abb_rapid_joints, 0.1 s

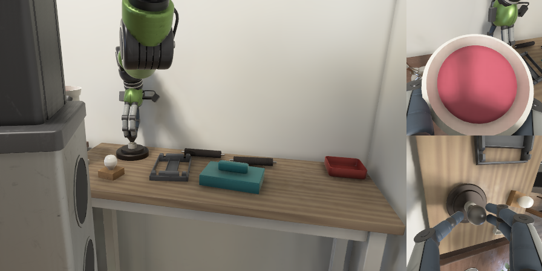R joints -7 24 64 -7 -70 -159, 598 -152 74, -34 7 -94, -92 20 34, 40, tips 0 -29 146, 12 29 147, -12 28 147. L joints -5 -2 102 58 -91 43, 526 28 174, 55 -48 -69, -65 -76 1, 81, tips 0 50 145, 12 -46 147, -12 -50 146. Torso joints 799. Base. Camera -416 -183 369, 94 -19 -29, -19 -98 2
T_ROB_R: MoveAbsJ [-7.2,24.3,64.5,-7.1,-70.0,-158.9], vmax, fine, tool0;
T_ROB_R: g_MoveTo 40.4;
T_ROB_R: Set_thumb [0.0,-28.9,145.7];
T_ROB_R: Set_index [11.5,28.7,146.7];
T_ROB_R: Set_middle [-11.5,28.4,147.0];
T_ROB_L: MoveAbsJ [-5.2,-1.9,102.0,58.0,-90.9,42.8], vmax, fine, tool0;
T_ROB_L: g_MoveTo 81.1;
T_ROB_L: Set_thumb [0.0,50.2,145.3];
T_ROB_L: Set_index [11.5,-46.3,146.8];
T_ROB_L: Set_middle [-11.5,-49.7,146.5];
Set_torso [799.2];
Set_base [0.0,0.0,0.0];

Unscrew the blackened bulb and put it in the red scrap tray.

T_ROB_R: MoveAbsJ [-7.1,24.2,64.7,-8.1,-70.6,-155.9], vmax, fine, tool0;
T_ROB_R: g_MoveTo 39.6;
T_ROB_R: Set_thumb [0.0,-28.9,145.9];
T_ROB_R: Set_index [11.5,27.8,146.7];
T_ROB_R: Set_middle [-11.5,27.9,147.0];
T_ROB_L: MoveAbsJ [-5.2,-2.0,102.2,58.0,-91.0,42.9], vmax, fine, tool0;
T_ROB_L: g_MoveTo 66.4;
T_ROB_L: Set_thumb [0.0,26.0,143.4];
T_ROB_L: Set_index [11.5,-29.3,145.0];
T_ROB_L: Set_middle [-11.5,-28.9,145.5];
Set_base [-0.2,0.0,0.0];
